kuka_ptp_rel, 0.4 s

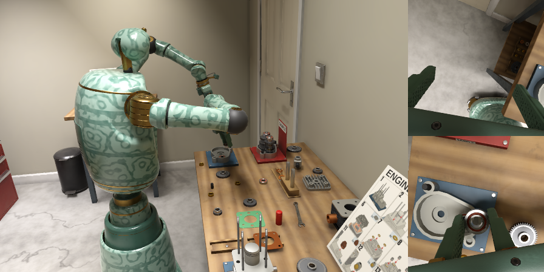R joints 89 31 -91 115 96 -104 -67, 473 -90 109, 28 1 -96, 7 -100 1, 33. L joints -39 145 36 103 -85 55 24, 549 234 199, 26 -6 -96, -20 -98 0, 110. Torso joints 294. Base. Camera -164 -1302 691, 37 85 -37, 91 -42 -6

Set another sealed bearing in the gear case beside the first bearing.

R: PTP_REL {A1 -3.24, A2 -12.18, A3 -1.01, A4 -10.69, A5 -3.77, A6 2.09, A7 -3.67}
R: GRIP(0.5)
L: PTP_REL {A1 0.02, A2 0.12, A3 0.03, A4 0.02, A5 -0.01, A6 0.03, A7 0.12}
